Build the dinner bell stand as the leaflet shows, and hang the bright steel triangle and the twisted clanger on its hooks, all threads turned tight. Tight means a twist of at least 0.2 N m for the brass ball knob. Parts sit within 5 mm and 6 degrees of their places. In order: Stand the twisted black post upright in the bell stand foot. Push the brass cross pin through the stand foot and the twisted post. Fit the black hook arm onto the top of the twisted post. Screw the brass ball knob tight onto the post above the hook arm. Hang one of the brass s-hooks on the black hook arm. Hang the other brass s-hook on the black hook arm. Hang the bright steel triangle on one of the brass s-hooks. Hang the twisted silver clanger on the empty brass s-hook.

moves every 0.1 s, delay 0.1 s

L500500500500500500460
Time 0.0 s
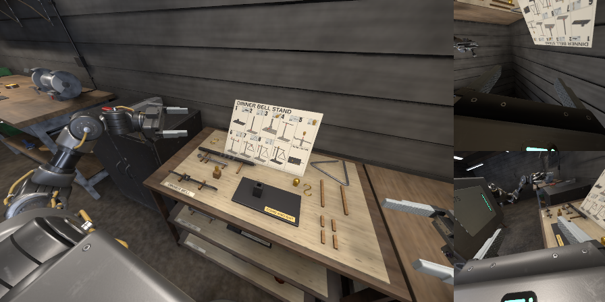C538 R580572285407507537537503593110e640606208 L467562375599507515487477597110e372591317 E527538

L503501501501499503460
L508502503502499507460
L514503505504498512460
L518506508505497516460
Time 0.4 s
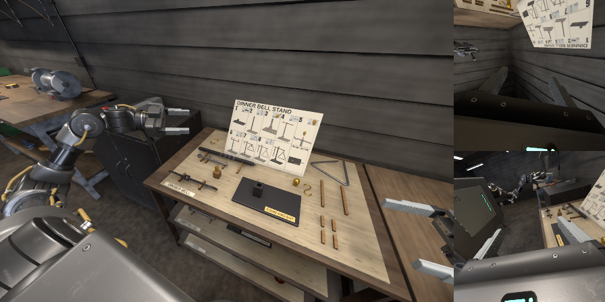C538 R580572285407507537537503593110e640606208 L469562376598512516488475596079e372588318 E527538

L518508509505496518460
L516511510505497517474e503464517
L513512511505497517500e515483524
L514516513505498518500e527495533
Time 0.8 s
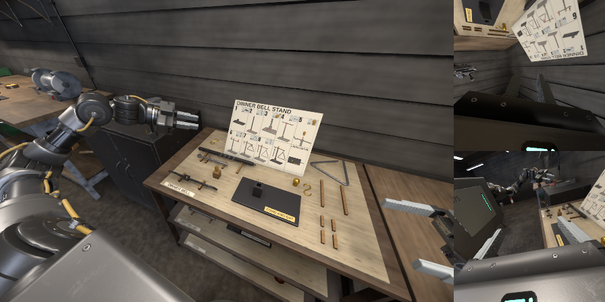C538 R580573285407507537537503593110e639606208 L476566379592533521491465593031e371573325 E527538

L515518514505498520500e533497536
L515522514505498521500e535495535
L514524515505499522500e533486532
L512527516504500522500e531482528
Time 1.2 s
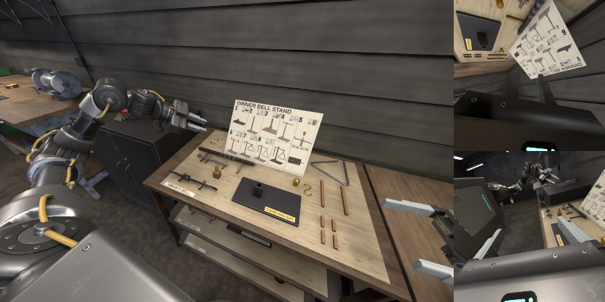C538 R580573285407507537537503593110e639606208 L482574384580554526499457590031e382571337 E527538

L511529517504500521500e530480525
L511532518504500521500e531482523
L510535519503500521500e531482521
L510537520503501521500e534482521
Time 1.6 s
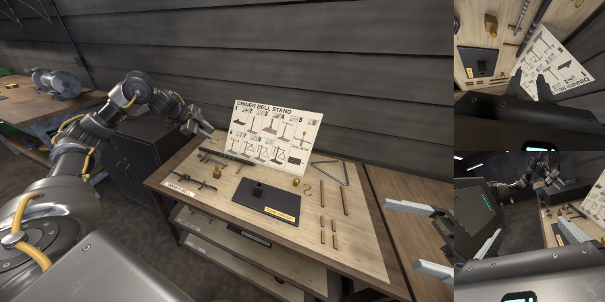C538 R580573285407507537537503593110e640606208 L486586391562573530512454588031e395564347 E527538

L510539520502501522500e536483519
Re500500500 L511542520502502522500e540482519
L513544521501502522500e544480517
L514545521501502521500e548481516
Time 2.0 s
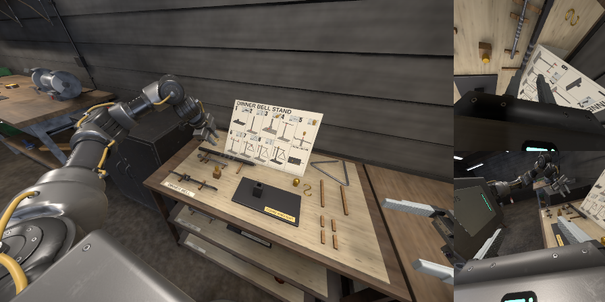C538 R580573285407507537537503593110e640606208 L491601399539587531528457586031e409557355 E527538

L515545520500502520500e555482515
L515545518500501516500e550489511
L513541516500501510500e539494507
L509535512500501505500e526500504
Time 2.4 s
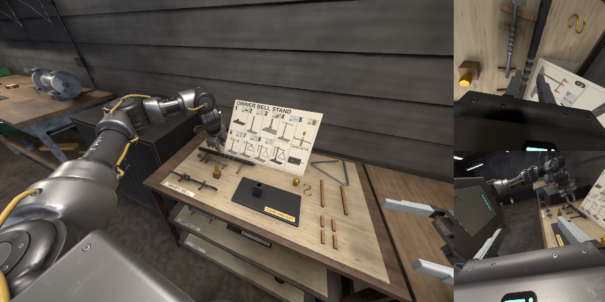C538 R580573285407507537537504593110e639606208 L496619407517594531540465585031e428550360 E527538

L505526508e513506502
L503516504e506506501
hold
hold
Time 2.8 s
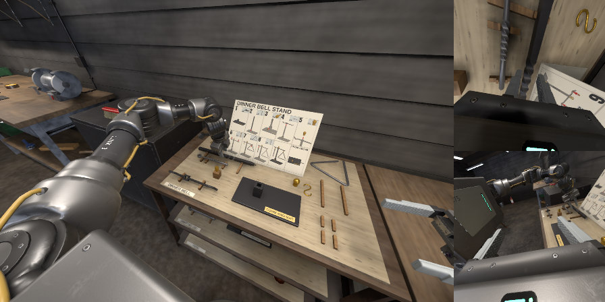C538 R580573285407507537537504593110e640606208 L498628410514594531541466585031e436551361 E527538

hold
L500501499
L501508501
L503515503500499499500
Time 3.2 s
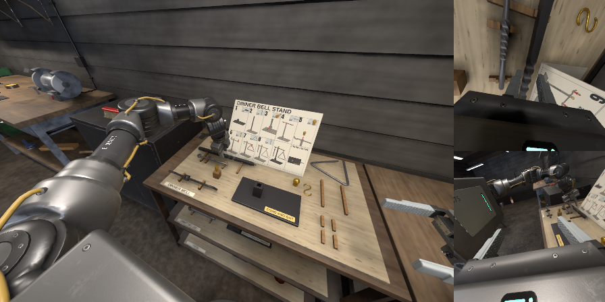C538 R580572285407507537537503593110e640606208 L498628410515594531541466584031e436551361 E527538

L504518504
L503516504
L501510502
hold
